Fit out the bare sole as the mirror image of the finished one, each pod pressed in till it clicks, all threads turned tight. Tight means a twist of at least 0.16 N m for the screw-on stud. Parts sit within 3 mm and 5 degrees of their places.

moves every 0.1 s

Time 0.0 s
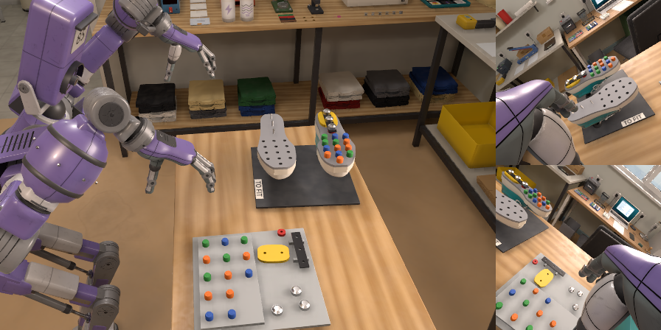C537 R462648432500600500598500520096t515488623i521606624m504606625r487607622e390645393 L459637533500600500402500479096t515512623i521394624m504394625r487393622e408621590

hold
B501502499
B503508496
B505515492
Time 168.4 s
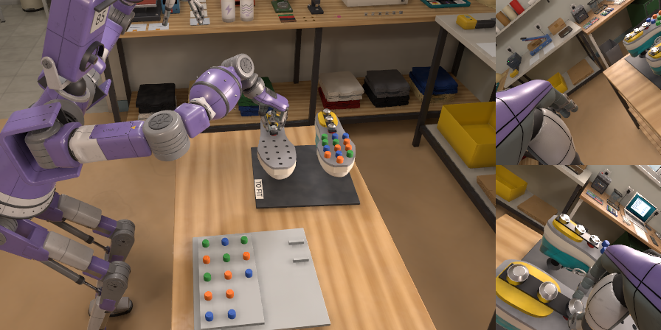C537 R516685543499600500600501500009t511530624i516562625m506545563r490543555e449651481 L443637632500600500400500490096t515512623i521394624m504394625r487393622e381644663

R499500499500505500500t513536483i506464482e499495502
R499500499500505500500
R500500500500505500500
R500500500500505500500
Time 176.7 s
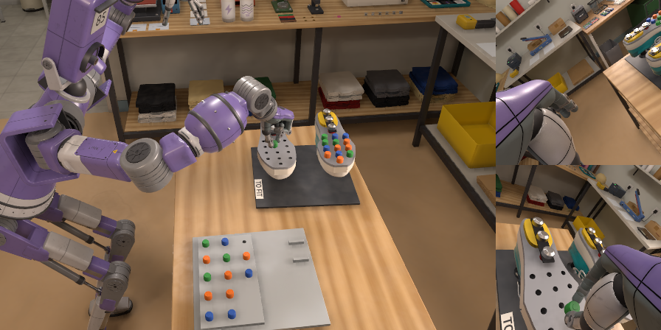C537 R516678517502600502568497574005t516531624i516559625m507544564r490543556e441654457 L443637632500600500400500490096t515512623i521394624m504394625r487393622e382645662

R519501547e517495542
R517505540e514498538
R513508532
R507506518
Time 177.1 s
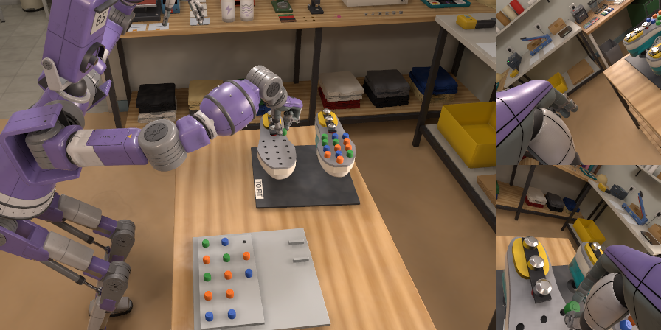C537 R523680534501600502568498574005t516531624i516559625m507544564r490543556e447653474 L443637632500600500400500490096t515512623i521394624m504394625r487393622e382645662

hold
hold
hold
R501507499501500499500
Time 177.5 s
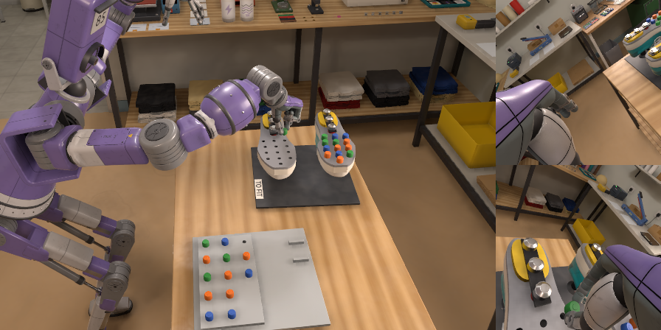C537 R523681534502600502568497574005t516531624i516559625m507544564r490543556e448653475 L443637631500600500400500490096t515512623i521394624m504394625r487393622e382645662

R501512498
R500512498
R500509500
R500507500
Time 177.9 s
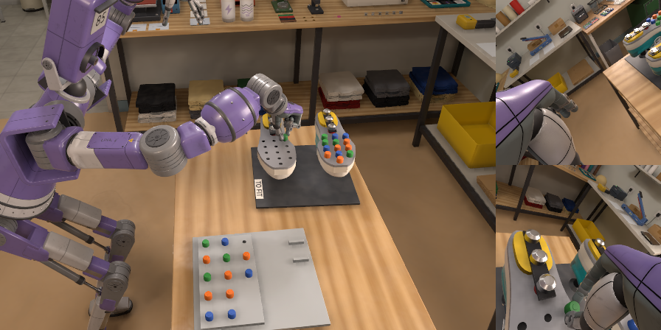C537 R523686533503600503568496574005t516531624i516559625m507544564r490543556e448656473 L443637632500600500400500490096t515512623i521394624m504394625r487393622e382645662

R500505500
hold
hold
hold
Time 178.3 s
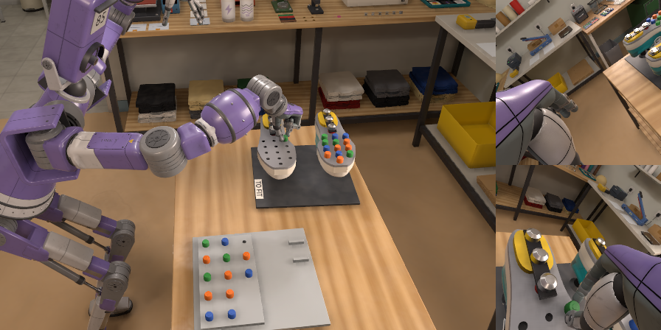C537 R523686534503600503568496574005t516532624i516559625m507544564r490543556e448657473 L443637632500600500400500490096t515512623i521394624m504394625r487393622e382645662

R500504500t502521492i504479491r500500501
R500506500t504533484i507467483
R499509500t505537481i505463478
R499511500t508535482r500501499
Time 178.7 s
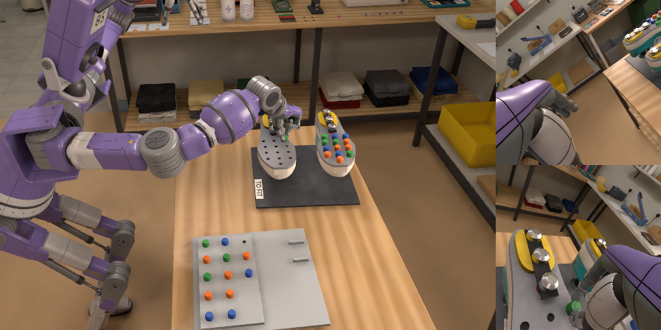C537 R523686534503600503568495574002t510535623i517559625m507544564r490543557e448657472 L443637632500600500400500490096t515512623i521394624m504394625r487393622e382645662

R501514499t511535482
R502516498t512535482m500501499
Rt509535482i507463478
R502516499
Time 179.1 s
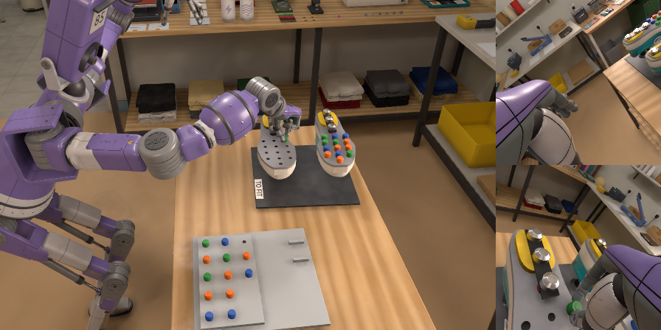C537 R523687534504600504568494574002t510535622i517559625m507545563r490543556e447658472 L442637632500600500400500490096t515512623i521394624m504394625r487393622e382645662

hold
hold
R502520498
R502524498
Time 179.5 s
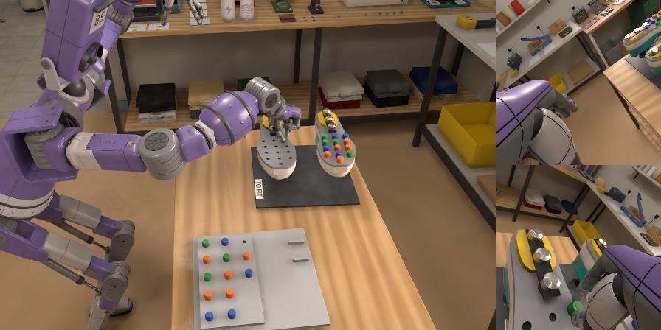C537 R522687534504600504568494573002t508535622i517559625m507545563r490543556e447658472 L442637632500600500400500490096t515512623i521394624m504394625r487393622e382645662

R502524498
hold
hold
R503511498497500504500t506519494i503480492
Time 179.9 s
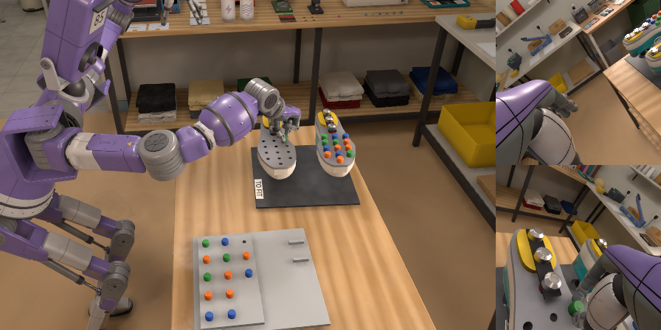C537 R522687534504600504568494573002t507535622i517559625m507545563r490543556e447658471 L442637632500600500400500490096t515512623i521394624m504394625r487393622e382645662

R503501498495500505500t501500500i500500501
R502496498t500499500i499501500
R500491496t500499500i499501500e499490501
R493484487t500499499i499501499
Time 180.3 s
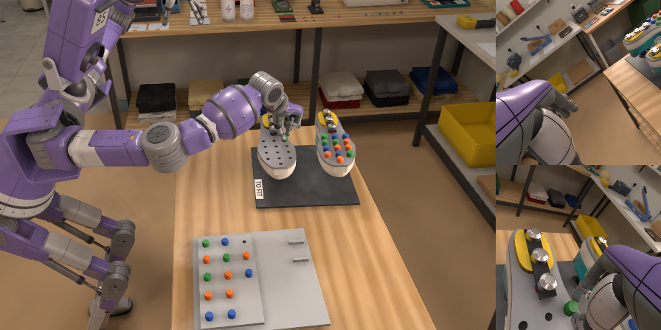C537 R523684533501600500568500574005t508533622i517561626m507545563r490543556e448655475 L443637632500600500400500490096t515512623i521394624m504394625r487393622e382645662

R484481478t500497500i500501499
R476488468t502491501i499509500m500499504r500498504
R470497460501500500500t505489502i499511501m500498507r500497506
R467501455t505491502m500498507r500497507
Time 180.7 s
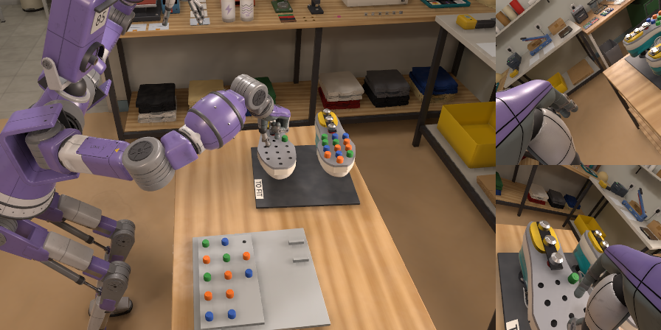C537 R511680518501600501568498573018t511524623i516570626m507544568r490541561e442654458 L443637632500600500400500490096t515512623i521394624m504394625r487393622e382645662

R467501454t504495501i499504500m499500506r500499505
R467503456m499500505r500500504e469504456
R468507457t502499500
R469515458500500500500m500500502
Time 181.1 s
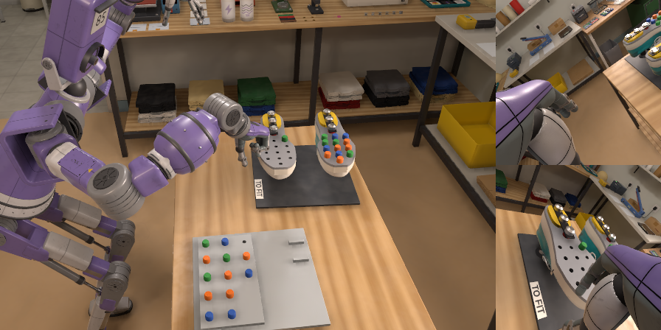C537 R497682498502600501568498573022t514521624i515573625m506543574r490540565e428657438 L443637632500600500400500490096t515512623i521394624m504394625r487393622e382645662

R471524461
R473528462501499500500
R473529463
R472530462
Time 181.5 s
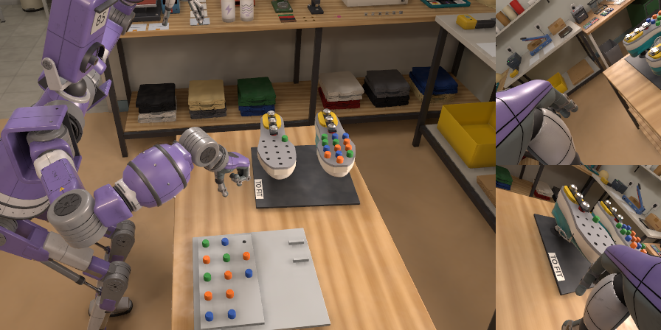C537 R484695482503600502568497574023t515521624i515573625m506543574r490540566e410664425 L443637632500600500400500490096t515512623i521394624m504394625r487393622e382645662

R472529462
R473528463
R474529464
R477528469501500500500
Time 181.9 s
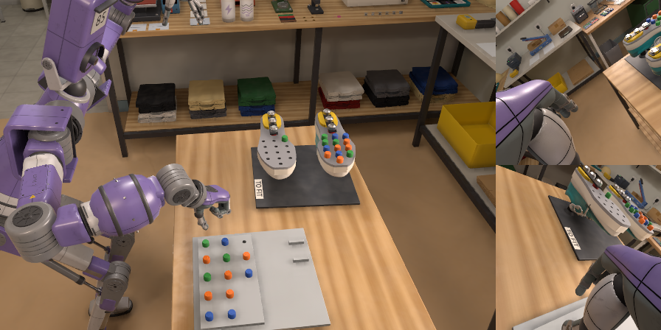C537 R472708466503600502568497574023t515521624i515573625m506543574r490540566e391665417 L443637631500600500400500490096t515512623i521394624m504394625r487393622e382645662

R483524477
R491515487
hold
hold
R500500500
